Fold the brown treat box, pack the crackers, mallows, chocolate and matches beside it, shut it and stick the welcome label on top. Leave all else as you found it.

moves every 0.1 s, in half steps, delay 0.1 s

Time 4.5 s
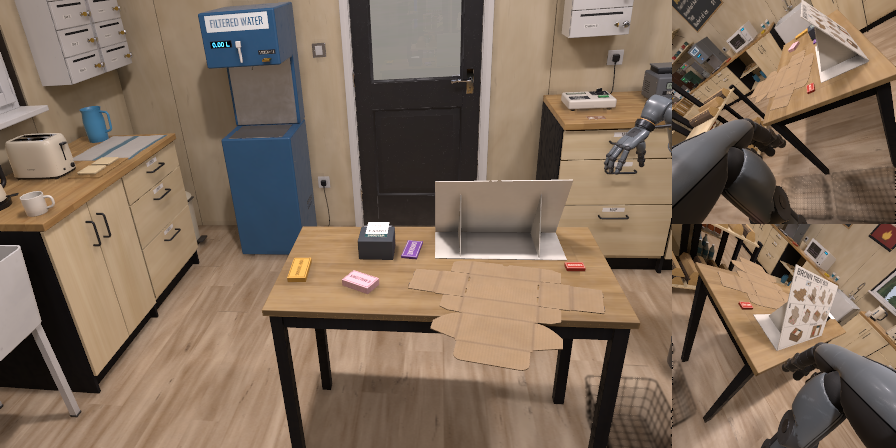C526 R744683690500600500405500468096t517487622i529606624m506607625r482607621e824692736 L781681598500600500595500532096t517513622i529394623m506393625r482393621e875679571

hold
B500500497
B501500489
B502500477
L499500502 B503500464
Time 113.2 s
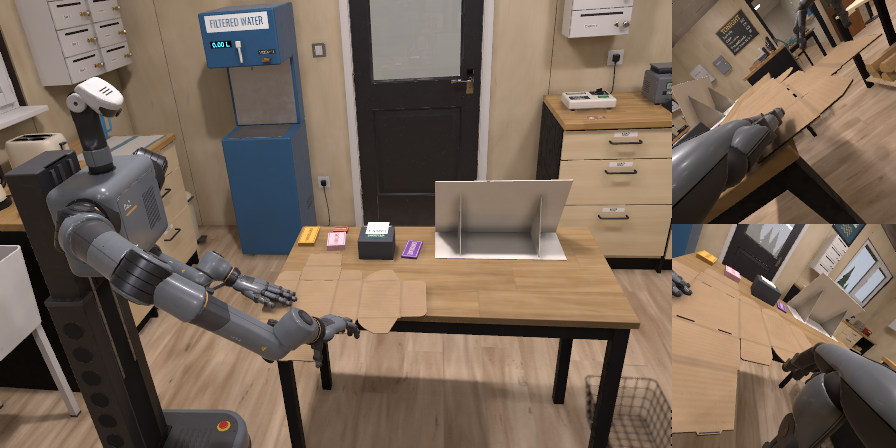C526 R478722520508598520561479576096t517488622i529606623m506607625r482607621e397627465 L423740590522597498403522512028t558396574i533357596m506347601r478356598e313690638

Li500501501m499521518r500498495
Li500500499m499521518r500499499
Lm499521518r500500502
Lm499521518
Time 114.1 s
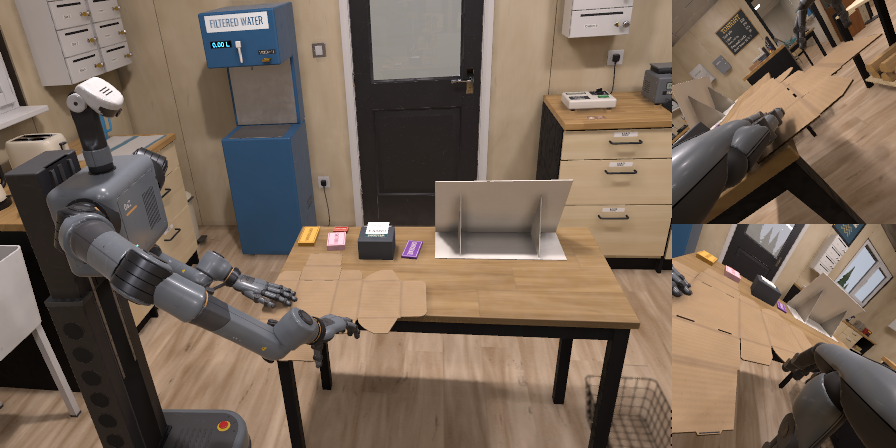C526 R478722520508598520561479576096t517488622i529606623m506607625r482607621e397627465 L423740590522597498403522512028t558396574i533357596m506347601r478355596e313690638

Li500501502m499523519
Li500500501m499523519
Li500501501m499523520r500501501
Li500501501m499523520
Li500501500m499523520
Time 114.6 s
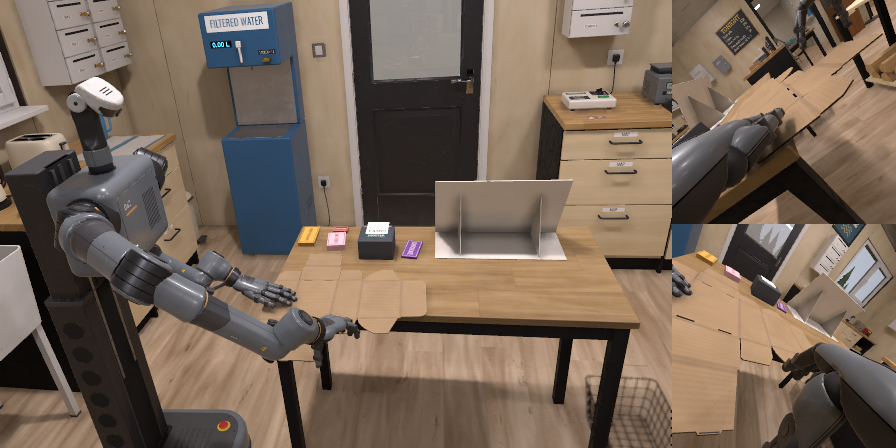C526 R478722520508598520561479576096t517488622i529606623m506607625r482607621e397627465 L423740590522597498403522512028t558396574i533357596m506347601r478356597e313690638

Li500501501m499523519
Lm499523519
Li500501502m499523519
Li500501501m499523519
Li500500501m499522519
Lm499522519
Lm499522519
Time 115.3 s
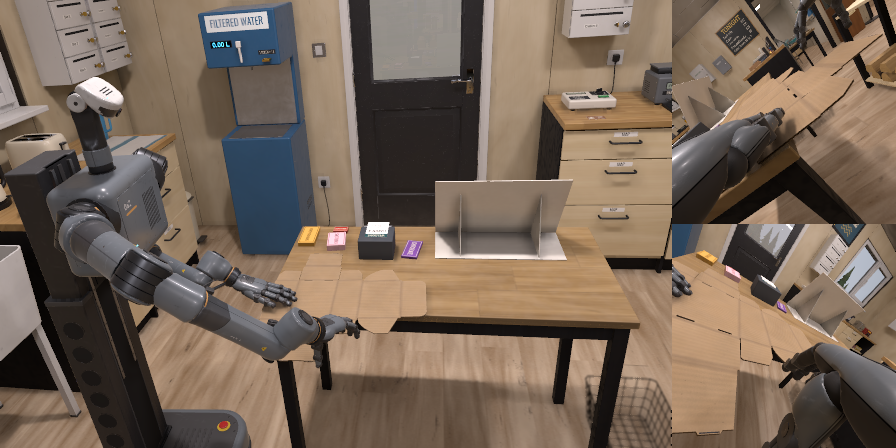C526 R478722520508598520561479576096t517488622i529606623m506607625r482607621e397627465 L423740590522597498403522512028t558396574i533357597m506347601r478356597e313690638

Lm499523519
Lm499523519
Lm499523519
Lm499523519
Lm499523519
Li500500499m499522519
Lm499522519
Lm499522519
Li500499498m499522519
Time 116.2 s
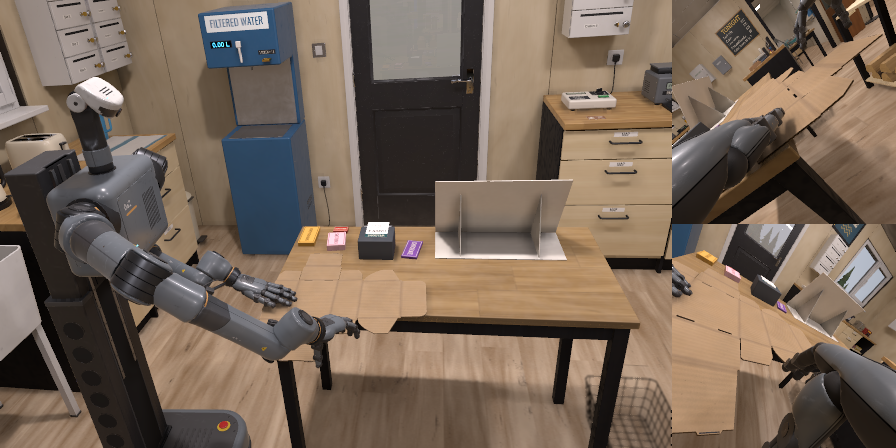C526 R478722520508598520561479576096t517488622i529606623m506607625r482607621e397627465 L423740590522597498403523512028t558396574i533358597m506347601r478356597e313690638

Li500499498m499522519
Li500499497m499522519
Li500499497m499522519
Li500499496m499522518
Li500498495m499522518
Li500498495m499522518
Li500499500m499522519
Lm499522519
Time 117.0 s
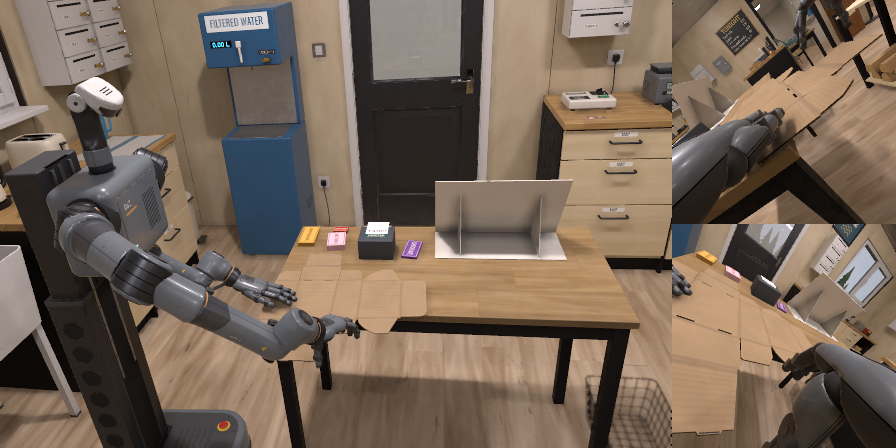C526 R478722520508598520561479576096t517488622i529606623m506607625r482607621e397627465 L423740590522597498403522512028t558396574i533357594m506347601r478356597e313690638

Li500502503m499522519
Li500502503m499523519r500499500
Li500501501m499523519
Lm499523519r500500501
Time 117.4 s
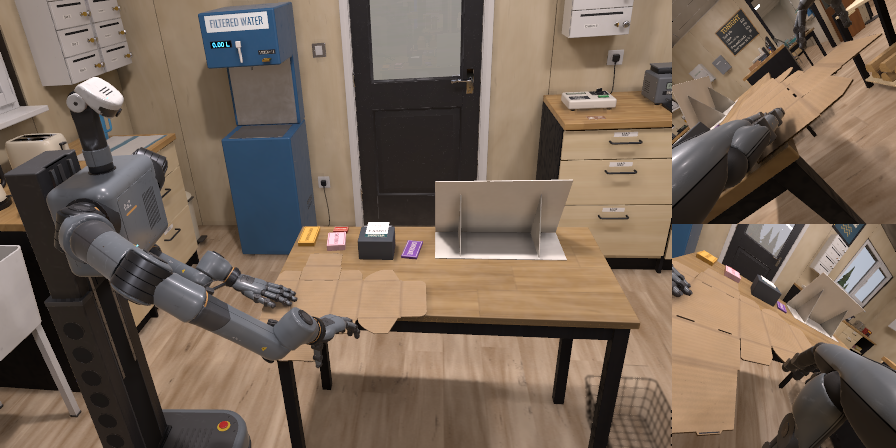C526 R478722520508598520561479576096t517488622i529606623m506607625r482607621e397627465 L423740590522597498403522512028t558396574i533357596m506347601r478355597e313690638

Li500500499m499523519r500501500
Li500501500m499523519
Lm499523519
Li500500501m498523519
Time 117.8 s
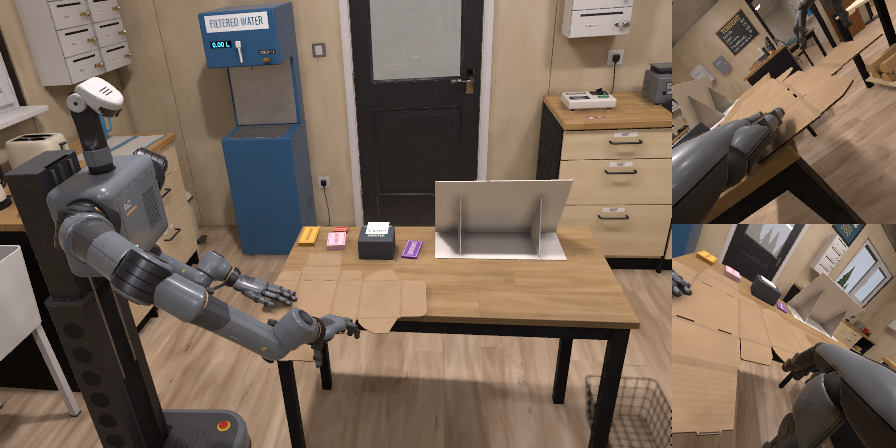C526 R478722520508598520561479576096t517488622i529606623m506607625r482607621e397627465 L423740590522597498403522512028t558396574i533357596m506347601r478356598e313690638

Lm498523519
Lm498522519r500499498
Lm498522519r500499498
Lm498522519r500499497
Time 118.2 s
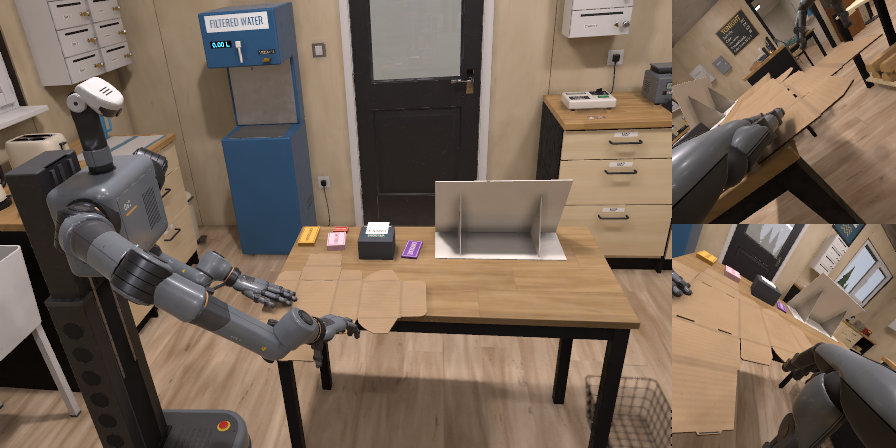C526 R478722520508598520561479576096t517488622i529606623m506607625r482607621e397627465 L424740590522597498403522512028t558396574i533357596m506347601r478356598e313690638

Lm498522519
Lm498522519r500503501
Lm498523519r500500499
Lm498523519r500500501
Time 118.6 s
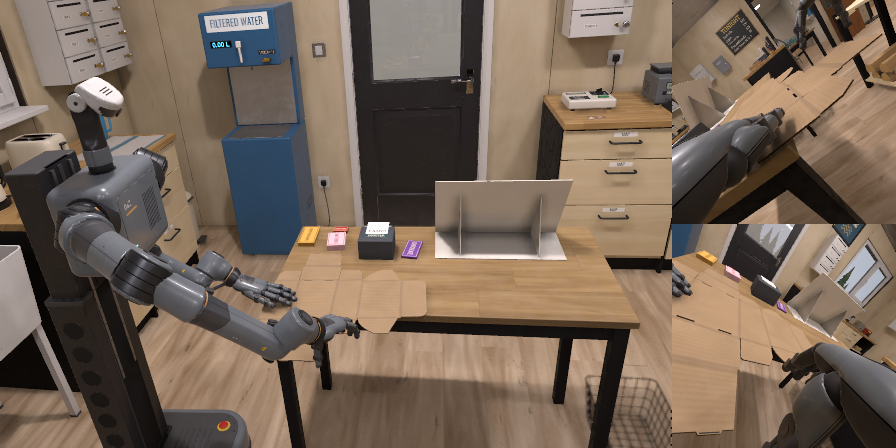C526 R478722520508598520561479576096t517488622i529606623m506607625r482607621e397627465 L423740590522597498403522512028t558396574i533357596m506347601r478356596e313690638

Li500501500m498523519r500499500
Lm498523519r500500501
Lm498523519
Lm498523519
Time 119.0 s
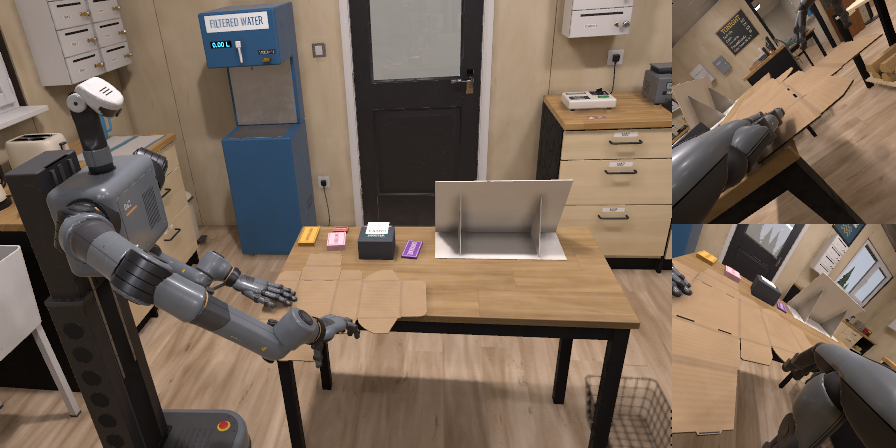C526 R478722520508598520561479576096t517488622i529606623m506607625r482607621e397627465 L423740590522597498403522512028t558396574i533357596m506347601r478356597e313690638

Lm498523519
Lm498523519
Lm498523519
Lm498523519
Lm498523519
Lm498523519
Lm498523519
Lm498523519
Lm498523519
Lm498523519
Lm498523519
Lm498523519
Lm498523519
Lm498523519
Lm498523519
Lm498523519
Lm498523519
Lm498523519
Lm498522519
Lm498522519
Lm498522519
Li500499500m498523519
Lm498523519
Li500500501m498523519
Li500501501m498523519
Li500501500m498523519
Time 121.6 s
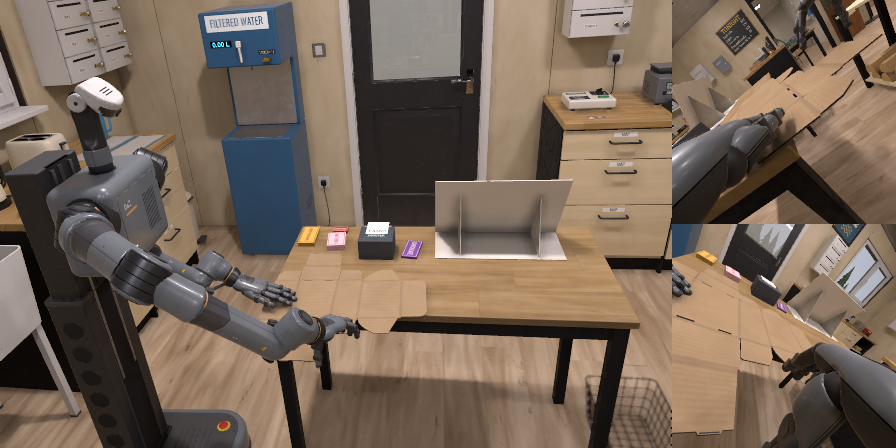C526 R478722520508598520561479576096t517488622i529606623m506607625r482607621e397627465 L423740590522597498403522512028t558396574i533356596m506347601r478356597e313690638

Li500501500m498523519
Lm498523519
Lm498523519
Lm498523519
Lm498523519
Lm498523519
Lm498523519
Lm498523519
Lm498523519
Lm498523519
Lm498523519
Lm498523519
Lm498523519
Lm498523519
Lm498523519
Lm498523519
Lm498523519
Lm498523519
Lm498523519
Lm498523519
Lm498523519
Lm498523519
Lm498523519
Lm498523519
Lm498523519
Lm498523519
Lm498523519
Lm498523519
Lm498523519
Lm498523519
Lm498523519
Lm498523519
Lm498523519
Lm498523519
Lm498523519
Lm498523520
Lm498523520
Lm498523520
Lm498523519
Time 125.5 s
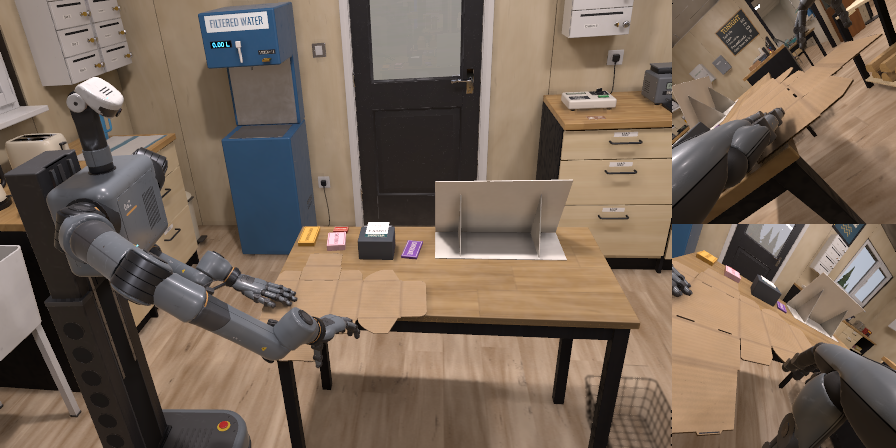C526 R478722520508598520561479576096t517488622i529606623m506607625r482607621e397627465 L423740590522597498403522512028t558396574i533357596m506347601r478356597e313690638

Lm498522519
Lm498522519
Lm498523519
Lm498522519
Lm498522519
Lm498523519
Lm498522519
Lm498522519
Lm498523519
Lm498522519
Lm498523518
Lm498523518
Lm498523518
Lm498523519
Lm498524519
Lm498523519
Lm498524520
Li500500501m498524520
Lm498524520
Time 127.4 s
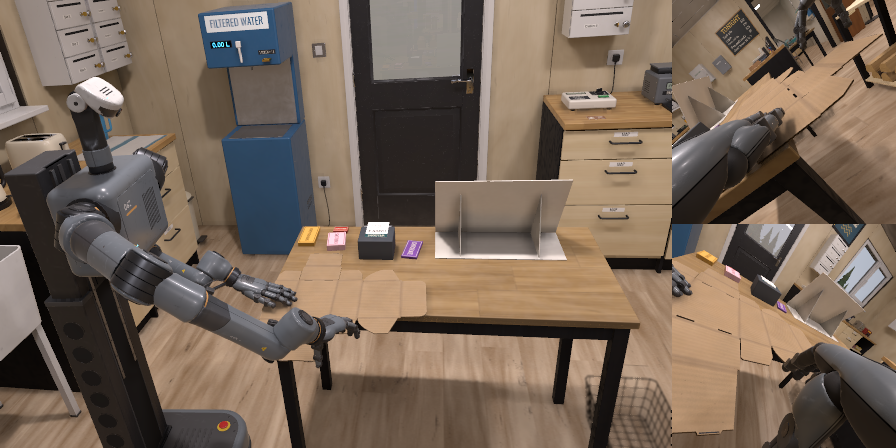C526 R478722520508598520561479576096t517488622i529606623m506607625r482607621e397627465 L424740590522597498403522512028t558396574i533357596m506347601r478356597e313690638

Li500501502m498524520
Li500501501m498524520
Li500500499m498524520
Li500501500m498523520
Li500500501m498523520
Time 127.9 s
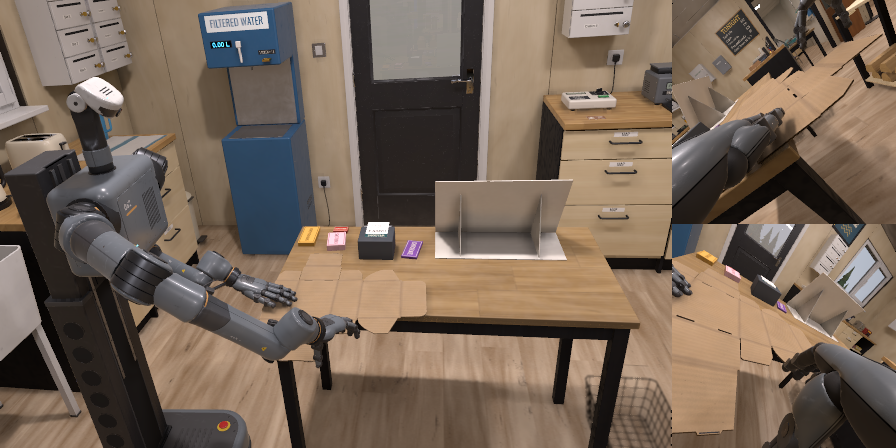C526 R478722520508598520561479576096t517488622i529606623m506607625r482607621e397627465 L424740590522597498403522512028t558396574i533357596m506347601r478356597e313690638

Li500500501m498523520
Lm498524520
Li500499499m498524520
Li500500499m498523520
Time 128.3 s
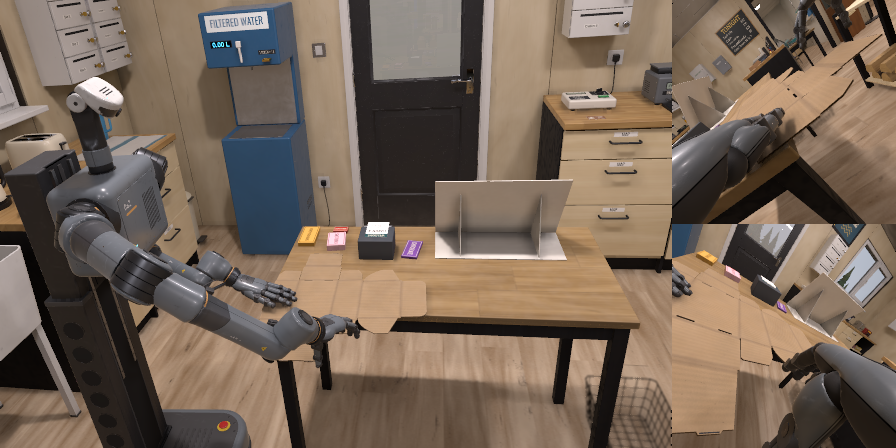C526 R478722520508598520561479576096t517488622i529606623m506607625r482607621e397627465 L423740590522597498403522512028t558396574i533357596m506347601r478356597e313690638

Li500500499m498524520
Lm498524520
Li500500501m498523519
Lm498523519
